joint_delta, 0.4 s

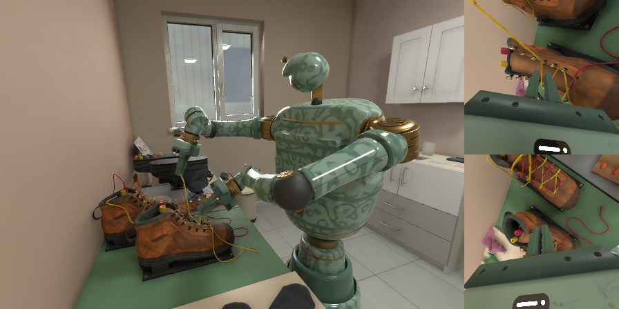R joints 94 54 -73 117 -148 119 75, 513 -255 1043, 36 -7 -93, -78 -57 -26, 4. L joints 82 -7 -104 99 47 -108 49, 473 -147 923, 83 -23 -51, -51 5 -86, 12. Torso joints 298. Base. Camera 710 511 1280, -47 -85 -22, -87 49 -3

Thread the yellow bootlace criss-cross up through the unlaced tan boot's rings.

R724507405561450537327496 L504499500503505496502500 T499 B500500500
